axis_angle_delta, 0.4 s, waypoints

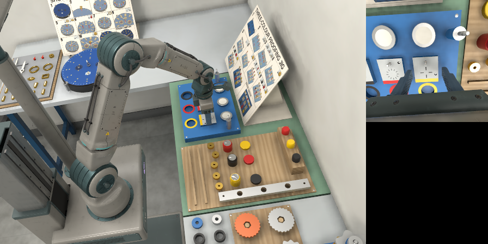R 440 296 52, 0 0 -100, 3 -100 0, 62. Base. Camera 400 -576 1037, -4 66 -75, 99 -10 -14

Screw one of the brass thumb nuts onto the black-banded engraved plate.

position: -0.3 -3.9 1.3; rotation: 0.00 0.00 1.00 33.9
base: 0.0 0.0 0.0
